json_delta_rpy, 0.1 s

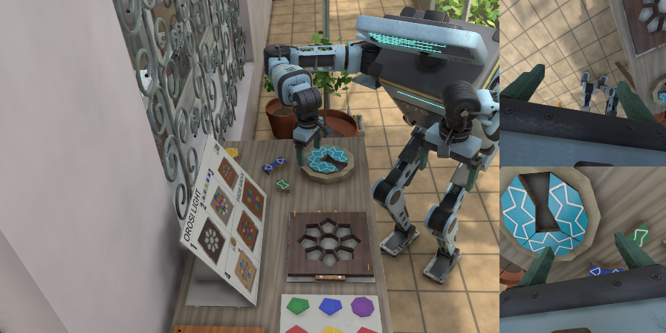R 482 -217 85, 0 0 -100, 98 19 0, 93. L 517 254 279, 0 0 -100, 0 -100 0, 110. Base. Camera 1395 616 1085, -48 -60 -64, -72 69 -11

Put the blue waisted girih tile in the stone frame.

{"right": {"position": {"x": 9.8, "y": -19.6, "z": -0.1}, "rotation": {"roll": -0.4, "pitch": -0.3, "yaw": -2.8}, "grip": 0.93}}
